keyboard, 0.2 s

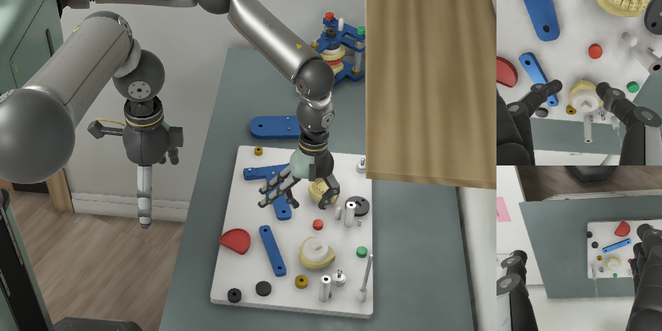R -163 844 821, 0 100 0, 9 0 100, 126, tips 0 -75 145, 23 74 147, 0 74 147, -23 74 147. L 131 1111 1030, -1 99 -12, 100 0 -6, 41, tips 0 30 145, 23 -102 130, 0 -28 146, -23 -101 130. Base. Camera 1223, 0 70 72, 100 0 0

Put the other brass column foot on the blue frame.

L> a6 r2 s47 k2 q4
